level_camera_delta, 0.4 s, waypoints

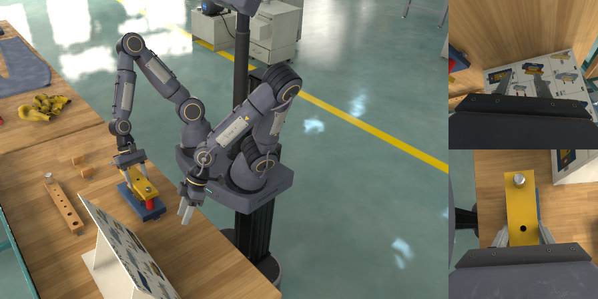R -316 987 1164, 28 89 -37, -79 0 -61, 56. L -116 906 900, -32 91 -28, 33 -17 -93, 46. Base. Camera 1087, 1 58 81, 100 -2 0

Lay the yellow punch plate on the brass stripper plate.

R500505500499500500490 L500500500500500500500 B500500500
